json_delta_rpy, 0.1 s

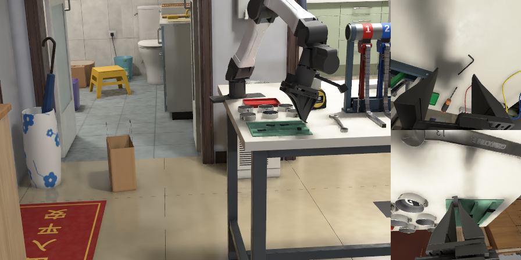R 455 -207 21, 3 -33 -94, 99 10 0, 11. L 292 377 132, 2 0 -100, -2 100 0, 75. Camera 1920 -837 457, -94 19 -29, 21 98 -3

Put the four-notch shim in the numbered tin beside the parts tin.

{"right": {"position": {"x": -0.5, "y": 0.1, "z": 4.5}, "rotation": {"roll": 0.2, "pitch": 0.0, "yaw": 0.1}, "grip": 0.11}}
